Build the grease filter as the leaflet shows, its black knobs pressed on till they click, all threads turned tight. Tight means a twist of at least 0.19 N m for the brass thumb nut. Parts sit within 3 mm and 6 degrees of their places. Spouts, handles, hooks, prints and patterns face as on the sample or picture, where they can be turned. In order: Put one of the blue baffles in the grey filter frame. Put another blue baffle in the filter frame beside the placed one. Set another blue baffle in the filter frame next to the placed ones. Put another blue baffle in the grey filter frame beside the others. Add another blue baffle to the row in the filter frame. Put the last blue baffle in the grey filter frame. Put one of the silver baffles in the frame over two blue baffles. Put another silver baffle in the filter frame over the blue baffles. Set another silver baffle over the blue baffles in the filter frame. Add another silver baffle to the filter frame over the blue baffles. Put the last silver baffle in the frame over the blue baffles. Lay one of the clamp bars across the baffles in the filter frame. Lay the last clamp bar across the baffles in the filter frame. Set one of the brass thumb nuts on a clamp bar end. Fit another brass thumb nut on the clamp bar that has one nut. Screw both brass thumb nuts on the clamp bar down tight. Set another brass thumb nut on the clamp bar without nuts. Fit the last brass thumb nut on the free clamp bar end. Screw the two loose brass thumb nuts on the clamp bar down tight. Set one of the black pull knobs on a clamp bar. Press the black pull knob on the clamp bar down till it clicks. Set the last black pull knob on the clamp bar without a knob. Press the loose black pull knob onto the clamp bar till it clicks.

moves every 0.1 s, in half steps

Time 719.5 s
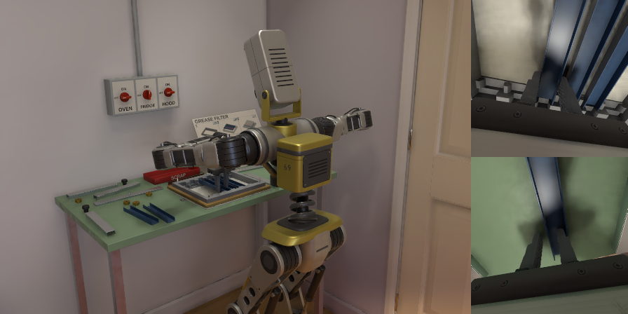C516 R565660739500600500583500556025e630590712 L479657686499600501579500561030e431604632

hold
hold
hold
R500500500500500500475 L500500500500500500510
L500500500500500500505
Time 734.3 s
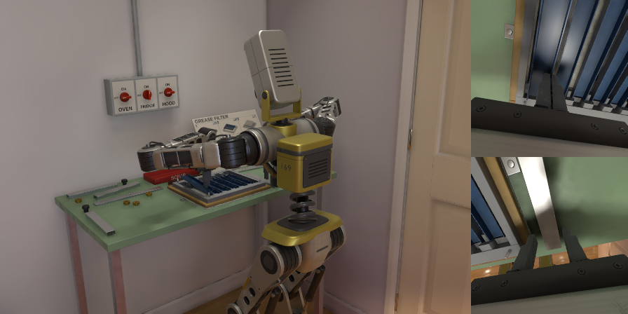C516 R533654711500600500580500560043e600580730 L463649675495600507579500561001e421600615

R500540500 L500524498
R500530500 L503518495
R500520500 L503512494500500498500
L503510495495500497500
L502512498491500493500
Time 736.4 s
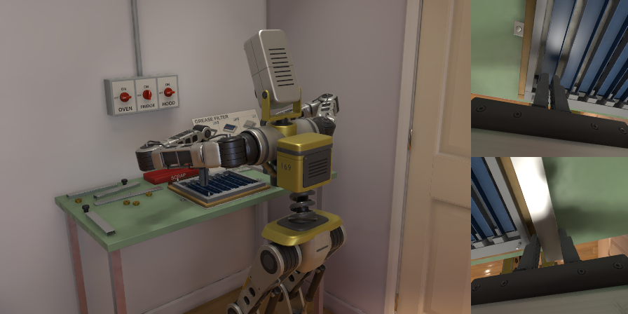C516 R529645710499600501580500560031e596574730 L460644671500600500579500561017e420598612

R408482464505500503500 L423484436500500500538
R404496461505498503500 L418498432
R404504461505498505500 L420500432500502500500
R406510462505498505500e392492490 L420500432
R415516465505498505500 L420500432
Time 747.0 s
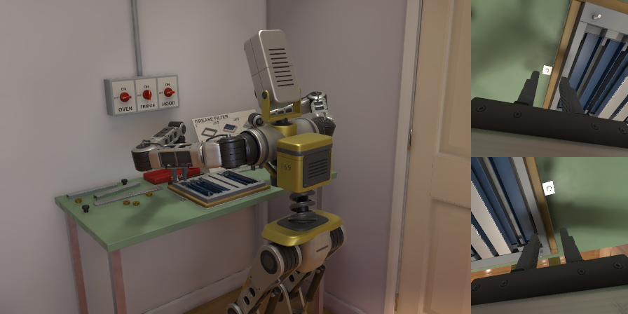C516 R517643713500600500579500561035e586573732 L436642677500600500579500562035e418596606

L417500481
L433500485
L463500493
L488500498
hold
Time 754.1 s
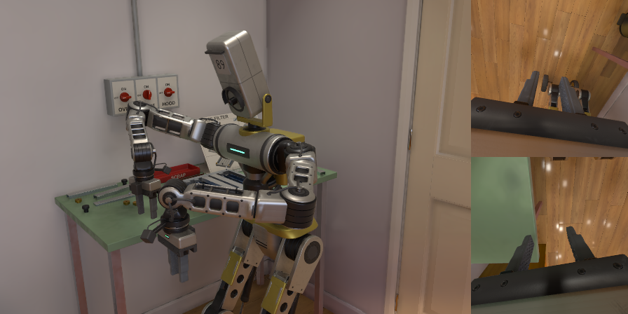C516 R420642590500600500569500428056e404567657 L458642491500600500440500580035e530596488

R500500500500614500500e503486495
R500500500500614500500
R500500500500614500500
R500502500500612500500e504490497
R500500500500600500500
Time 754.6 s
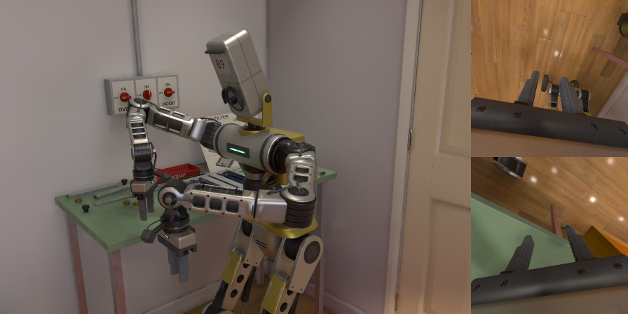C516 R419643590500600499474499403056e404565657 L458642491500600500440500580035e530596488

R499498504500584500500
R486500528502560500500
R469500555500542500500
R458500576500536500500e512530591
R453500585500536500500e518550603
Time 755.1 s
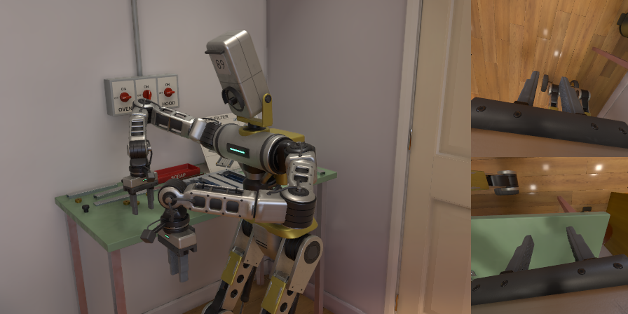C516 R413642602500600500432500427056e406567669 L458642491500600500440500580035e530596488

R452500589500536500500e526560605
R450500590500538500500
R450502590502538500500
R449502588502538500500
R452500589502538500500
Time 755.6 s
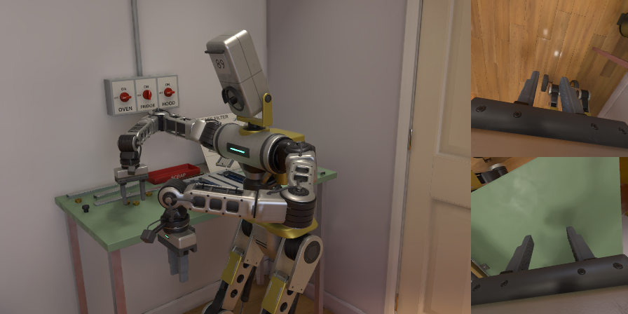C516 R399643626501600500411500455056e416581694 L458642491500600500440500580035e530596488

R450498590500538502500
R452500589500538502500
R449502588502538500500
R449500588502538500500
R450500590502538500500
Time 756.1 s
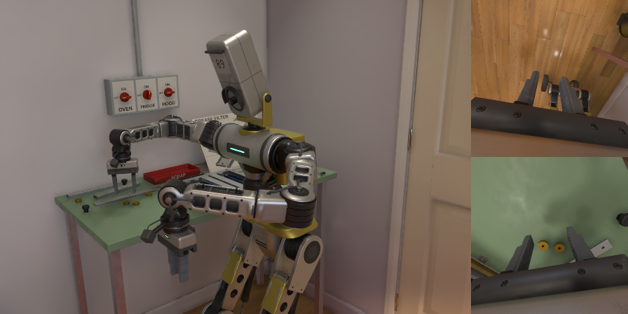C516 R386642649500600500401500489056e428591707 L458642491500600500440500580035e530596488

R452500589500538500500
R451500587500538500500
R449500588502538500500
R450500590502538502500e509510505
R450500590502538502500e506510503
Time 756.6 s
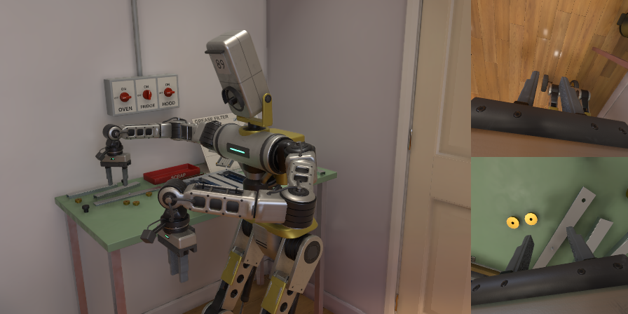C516 R373643673500600500403500524056e434595711 L458642491500600500440500580035e530596488

R451500587500538500500e498504498
R451500587500538500500
R449500588502538502500
R449500588502538502500
R449502588500538502500
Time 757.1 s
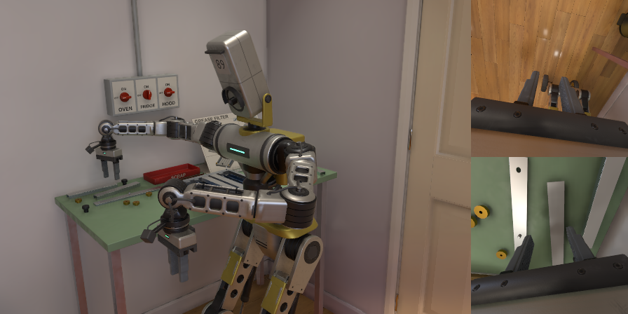C516 R360643697500600499417501556056e431594709 L458642491500600500440500580035e530596488

R449512588500536500500
R451522583502536500500
R457530570502532500500
R465534555502524502500
R478522531502512502500
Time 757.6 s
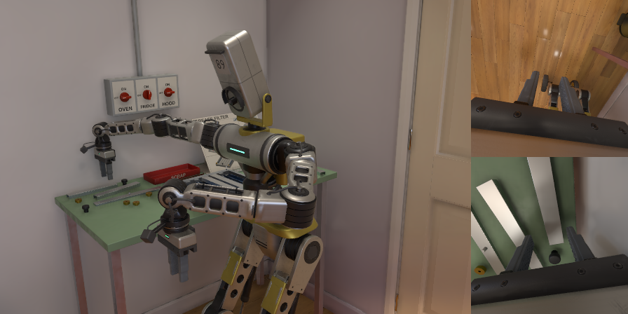C516 R349649715501600500436501577056e419588699 L458642491500600500440500580035e530596488

R491508511
R498500500500500502500
hold
hold
R498520498
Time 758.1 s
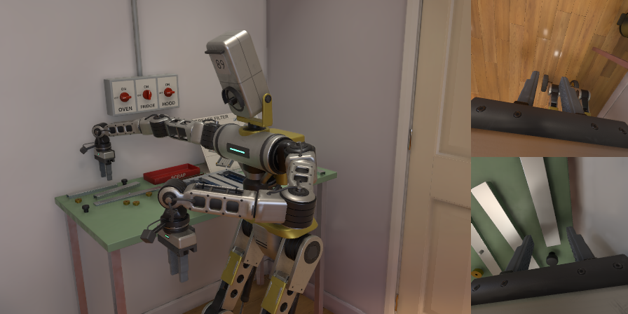C516 R349650716500600500436500577056e418588697 L458642491500600500440500580035e530596488

R498540498
R498546500
R500540500
R500530500
R500520500
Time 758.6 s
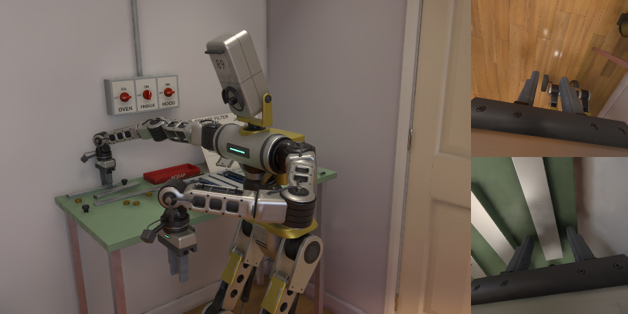C516 R348660716500600500436500577056e416590695 L458642491500600500440500580035e530596488

hold
hold
R500500500
R500500500500500500460
R500500500500500500460
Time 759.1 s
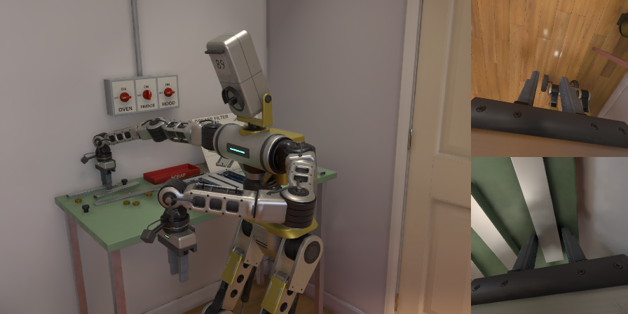C516 R348661716500600500436500577041e416591694 L458642491500600500440500580035e530596488

R500500500500500500460
hold
R500484500
R500454500
R504428487500496500500
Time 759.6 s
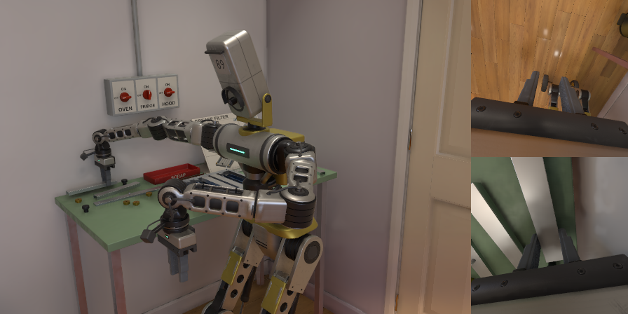C516 R348655715500600500436500577030e416589695 L458642491500600500440500580035e530596488

R514414470500488500500
R521428449500476500500
R529460431500468500500
R532488421500462500500
R533498417498460500500
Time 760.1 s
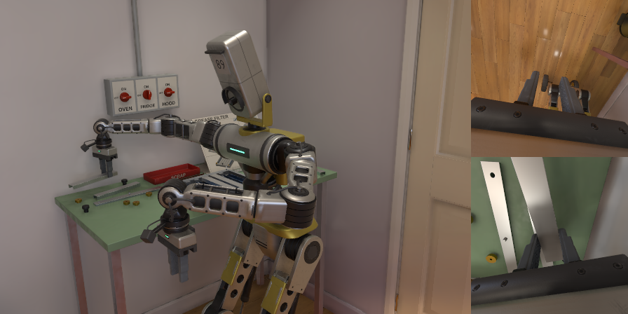C516 R354642702500600501420499560030e426590705 L458642491500600500440500580035e530596488

R535500415498460498500
R537502414498460498500
R535502413498460498500
R535500415498460500500
R535500415500460500500
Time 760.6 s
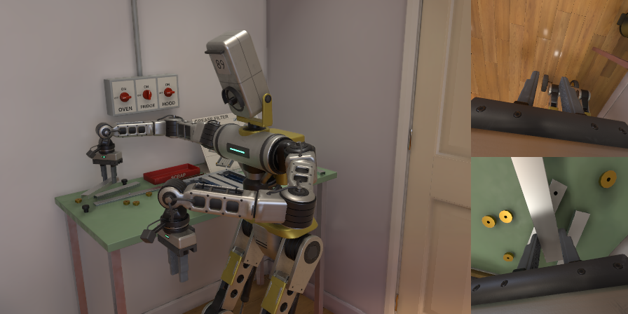C516 R364642677499600500403499524030e430592708 L458642491500600500440500580035e529596488

R535500417500460500500
R535500415498460498500
R535500415498460498500
R533500415498460500500
R533500417500462500500
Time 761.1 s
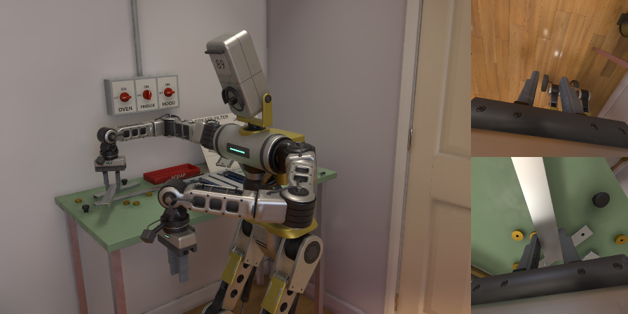C516 R373643657500600500400500491030e426590705 L458642491500600500440500580035e529596488

R535498417500462498500
R535498417498460498500
R533500417498460500500
R533500417500462500500e466476460
R535500417500462500500e463470452
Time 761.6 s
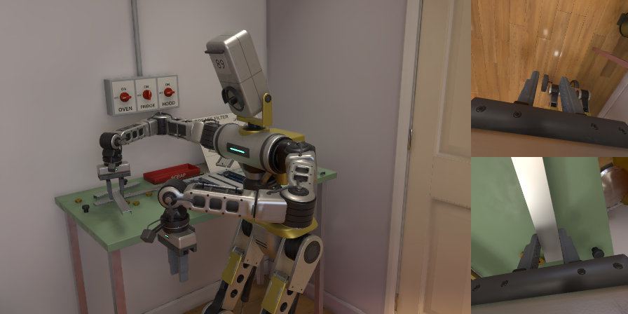C516 R383643632500600501412500453030e418586697 L458642491500600500440500580035e530596488

R533498415498460500500
R533500417498460500500
R535500417500460498500
R533498417500460500500
R533498417498460500500
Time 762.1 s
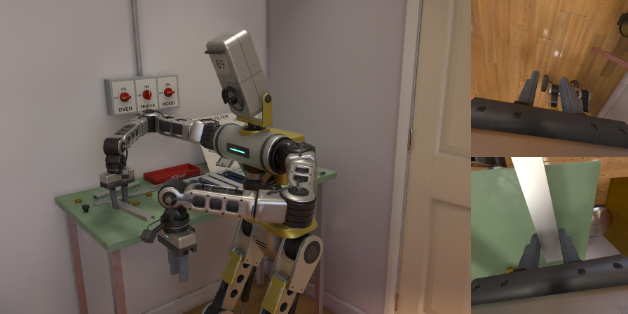C516 R392642610499600501435500424030e408579681 L458642491500600500440500580035e530596488

R535500417498462498500
R535500417500462498500e475482423
R533500415500462500500e479482420
R533498415498460500500e485484417
R533498417498460500500e489490419
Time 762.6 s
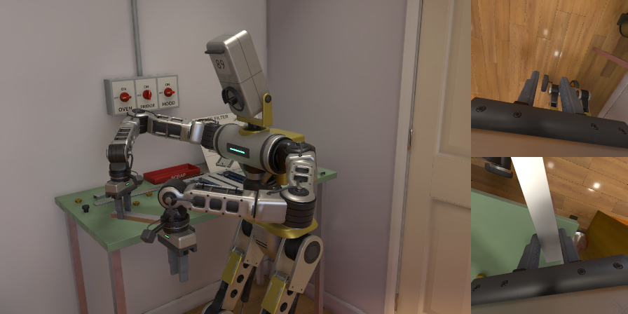C516 R400643590500600500463500407030e402575660 L458642491500600500440500580035e530596488

R535500417498460500500
R535500417500462500500
R533500417500462500500
R533498417500460500500
R535498417498460498500
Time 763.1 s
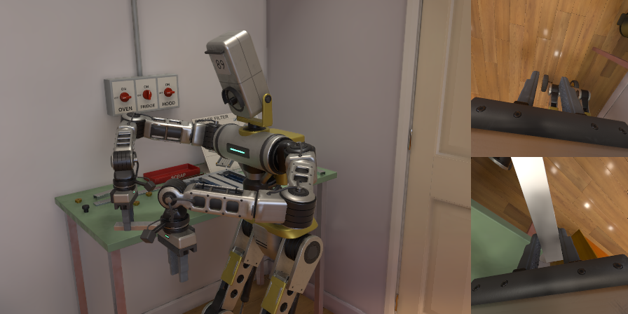C516 R410643565500600501503501400030e402575638 L458642491500600500440500580035e530596488

R535500417498460498500
R533500417500462500500
R533500417500462500500
R535498417498460500500
R535500417498460500500
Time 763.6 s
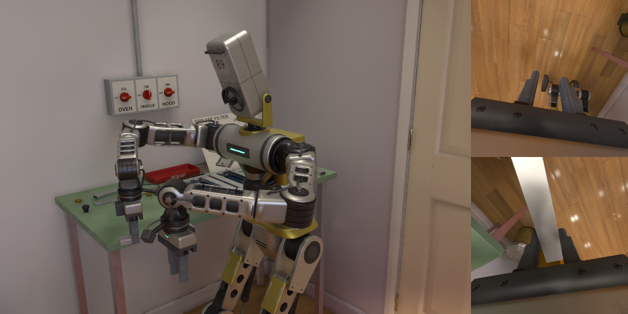C516 R419643545500600500535500406030e408577616 L458642491500600500440500580035e530596488

R533498417498462500500
R530500423500464500500
R528500436500468500500
R518500455498478500500
R507498479
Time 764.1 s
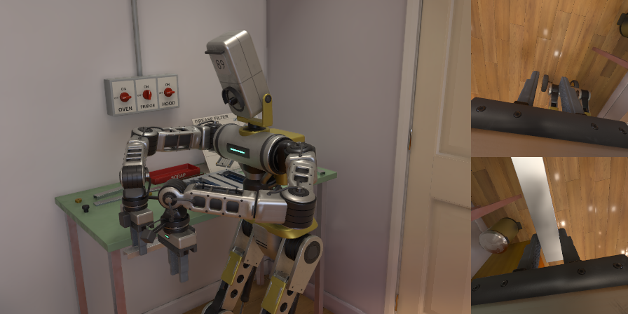C516 R426643527500600500561500421030e420581599 L458642491500600500440500580035e530596488

hold
hold
R500500502
hold
R500500500502500500500
hold
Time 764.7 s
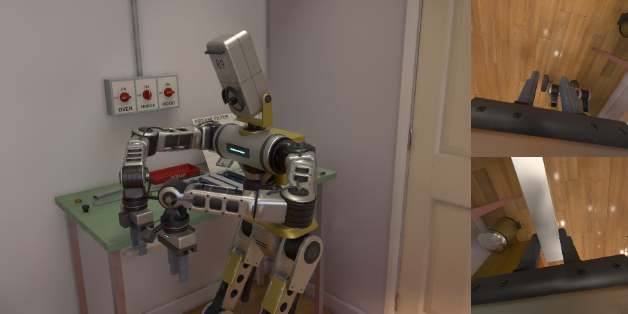C516 R426642526500600500562500421030e420581598 L458642491500600500440500580035e530596488

hold
hold
B500500498
B499500491
B497500482
B495500472
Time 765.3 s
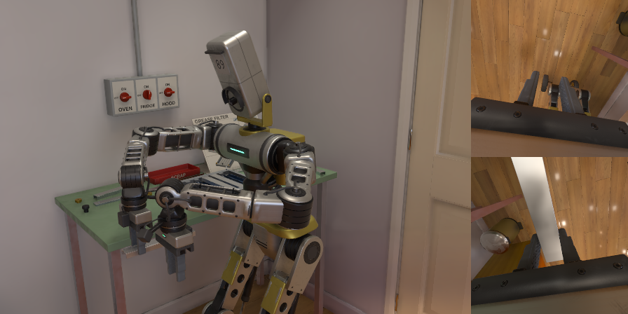C516 R425643529500600500559500420030e420581601 L455642493500600500442500581035e527596488

R498498502 L498500502 B493500462
B492500453
B491501445
R500500502 B490501439
R500500502 B489501432
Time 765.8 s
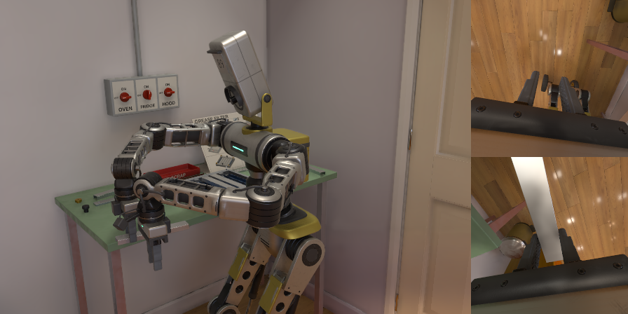C516 R415643550500600500544500410030e423581621 L439642509500600500457500590035e508596491

L498498502 B488501427
B487501423
B487501420
B487501418
B487501417
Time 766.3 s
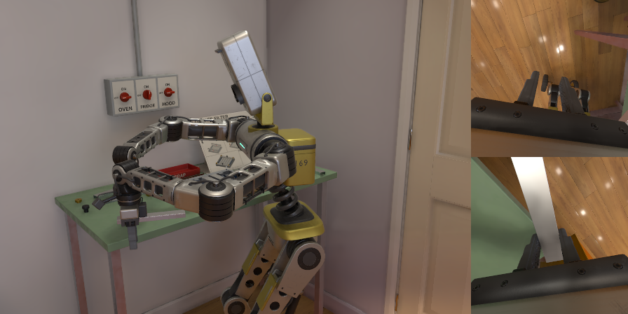C516 R407643585500600500517500401030e436581651 L418642539500600500485500599035e479596502

B486501417
B487501419
B487501422
B488501426
B489500431
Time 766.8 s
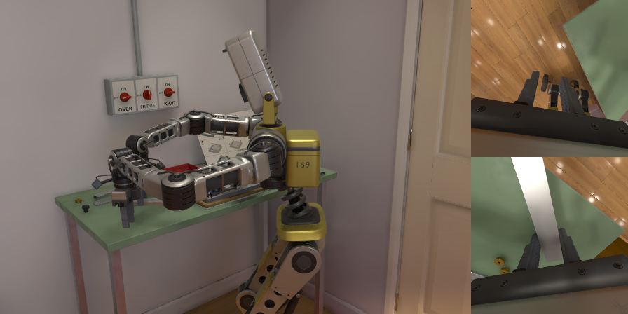C516 R410643622500600500487500401030e457581677 L407642575500600500514500599035e455596522

B490500438
L500502498 B491500445
B492501453
B494501461
R500500498 L500500498 B495500470
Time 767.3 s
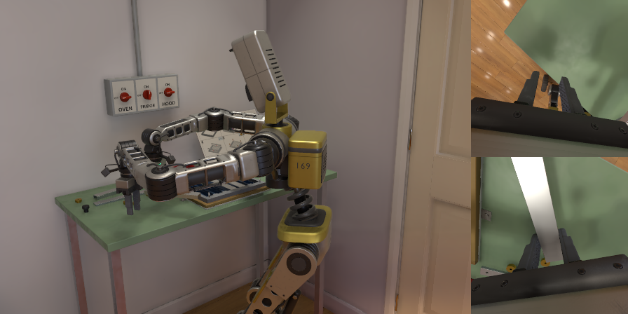C516 R418642645500600500468500405030e474581690 L406642600500600500533500594035e443596538

B497500480
B498500490
R500500498 L500500498 B500500493
B500500485
B500500471
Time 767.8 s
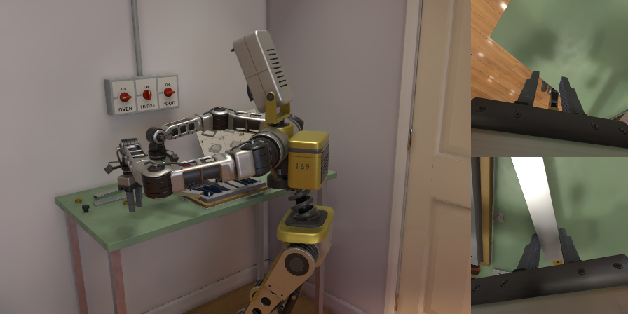C516 R420643650500600500464500407030e479581693 L406642605500600500538500593035e439596543

B500500456
R500498502 L501500504 B500500444
B500500434
R502498502 B500500428
B500500425
